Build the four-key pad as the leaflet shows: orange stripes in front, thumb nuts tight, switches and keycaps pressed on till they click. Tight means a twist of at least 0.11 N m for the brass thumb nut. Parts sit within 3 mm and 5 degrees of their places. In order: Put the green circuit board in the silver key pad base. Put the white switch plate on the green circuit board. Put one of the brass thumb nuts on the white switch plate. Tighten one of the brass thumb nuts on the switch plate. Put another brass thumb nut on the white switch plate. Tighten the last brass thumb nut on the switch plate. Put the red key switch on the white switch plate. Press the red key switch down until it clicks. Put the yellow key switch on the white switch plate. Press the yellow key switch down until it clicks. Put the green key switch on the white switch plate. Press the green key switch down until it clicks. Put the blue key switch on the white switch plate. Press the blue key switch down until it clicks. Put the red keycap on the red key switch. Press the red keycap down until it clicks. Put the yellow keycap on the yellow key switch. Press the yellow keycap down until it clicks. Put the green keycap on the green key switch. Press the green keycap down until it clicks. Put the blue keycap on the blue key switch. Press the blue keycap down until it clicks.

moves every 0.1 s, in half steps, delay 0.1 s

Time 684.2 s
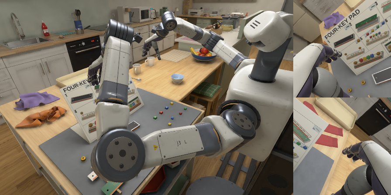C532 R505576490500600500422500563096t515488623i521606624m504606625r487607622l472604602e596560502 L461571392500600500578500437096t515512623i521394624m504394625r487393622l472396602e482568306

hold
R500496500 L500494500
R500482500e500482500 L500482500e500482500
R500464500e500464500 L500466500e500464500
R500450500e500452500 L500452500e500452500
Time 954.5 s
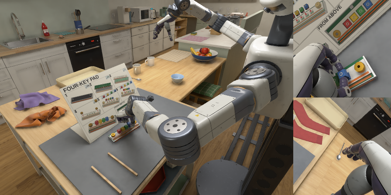C532 R524556516500600500417500556096t515488623i521606624m504606625r487607622l472604602e614540535 L471647419500600500568500427006t518468607i518440609m506455565r490458558l478458552e518579327

Lt500501500i500499500
Lt500503500i500496500
Lt500505501i500495500
hold
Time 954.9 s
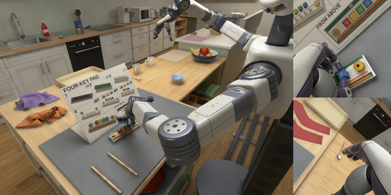C532 R524556516500600500417500556096t515488623i521606624m504606625r487607622l472604602e614540535 L471648419500600500568500427009t518470607i518438609m506455565r490458558l478458552e518580327

Lt500501500i499497500m500501502r500500502l500501502
Lt500499499m500501505r500502503l500502503
Li500500499m500501507r500501506l500501502
Lm500500506l501502503
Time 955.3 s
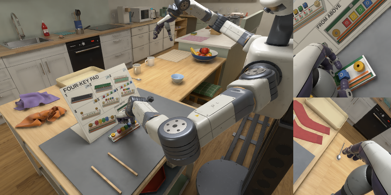C532 R524556516500600500417500556096t515488623i521606624m504606625r487607622l472604602e614540535 L471648419500600500568500427012t518472607i517434609m506456568r490459560l478460554e518580327

L500496498m500500504r500500504l501502503
L502486496m500500503
L505478495r500500502l500500502
L511484491
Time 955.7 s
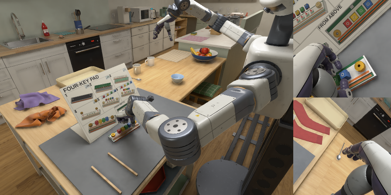C532 R524556516500600500417500556096t515488623i521606624m504606625r487607622l472604602e614540535 L472646419500600500568500427011t518472607i518435608m506456574r490460565l479462557e518579326

L516492488
L511498489l500500501
hold
hold
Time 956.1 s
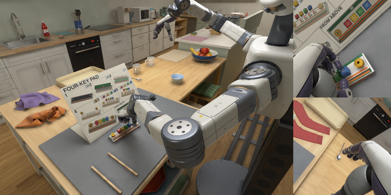C532 R524556516500600500417500556096t515488623i521606624m504606625r487607622l472604602e614540535 L474644417500600500568500427011t518472607i518435608m506456574r490460566l479462559e519578323

Ll500499501
hold
L502502498
L503504494
L505508491
L505510491
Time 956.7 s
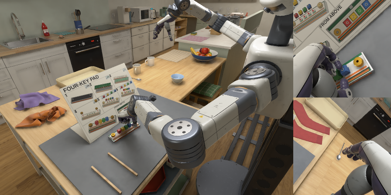C532 R524556516500600500417500556096t515488623i521606624m504606625r487607622l472604602e614540535 L474645416500600500568500427011t518472606i518435608m506456574r490460566l478461560e520578323

L503514492
L502518496i499500500
L502524496
L503530494
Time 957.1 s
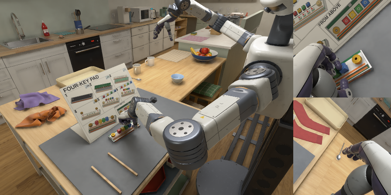C532 R524556516500600500417500556096t515488623i521606624m504606625r487607622l472604602e614540535 L475646416499600501568501427011t518472606i518435606m506456574r490460566l478461560e520578322

L503532492i499499503
hold
Li499499505
hold
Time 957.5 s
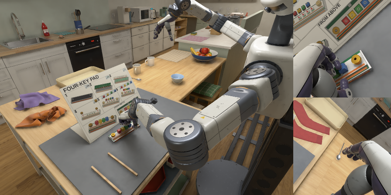C532 R524556516500600500417500556096t515488623i521606624m504606625r487607622l472604602e614540535 L475647416498600502568503427011t518472606i518436605m506456574r490460566l478461560e521578322

Li499498506
L503526492
L503510492i498498507
L503488490t499506500i498490506
L505458489t497515505i496474510
L510430485t497517509i496471509
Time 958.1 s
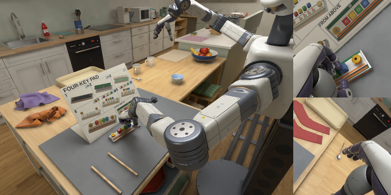C532 R524556516500600500417500556096t515488623i521606624m504606625r487607622l472604602e614540535 L475645415499600501568501427012t518473607i517434610m506456574r490460566l478461560e521578321

L526418469t497513508i499486505
L544424449i501501500
L554434436t500503501i502507498
L556442432t500501500
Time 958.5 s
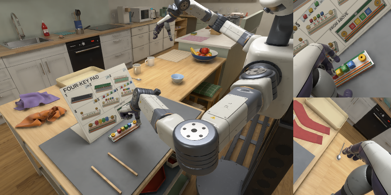C532 R524556516500600500417500556096t515488623i521606624m504606625r487607622l472604602e614540535 L480631409500600500568500427041t514490615i514411618m506456574r490460566l478461560e526572314

L552448436t501500500i500502499
L547454443
L537464456
L526474469
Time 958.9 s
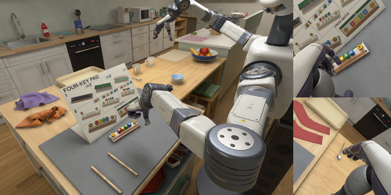C532 R524556516500600500417500556096t515488623i521606624m504606625r487607622l472604602e614540535 L490620396500600500568500427040t515491616i515415616m506456574r490460566l478461560e539565302

L512488485
hold
L500500500
hold
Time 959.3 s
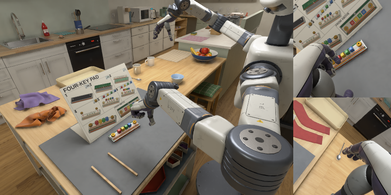C532 R524556516500600500417500556096t515488623i521606624m504606625r487607622l472604602e614540535 L494616391500600500568500427039t515490616i515415616m506456574r490460566l478461560e544563298

hold
hold
hold
hold
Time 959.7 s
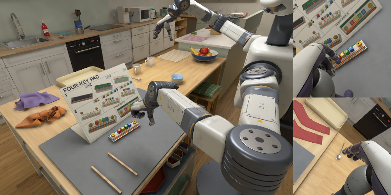C532 R524556516500600500417500556096t515488623i521606624m504606625r487607622l472604602e614540535 L494616391500600500568500427039t515490616i515415616m506456574r490460566l478461560e544563298

hold
hold
hold
hold
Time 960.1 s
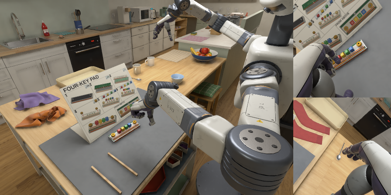C532 R524556516500600500417500556096t515488623i521606624m504606625r487607622l472604602e614540535 L494616391500600500568500427039t515490616i515415616m506456574r490460566l478461560e544563298

done
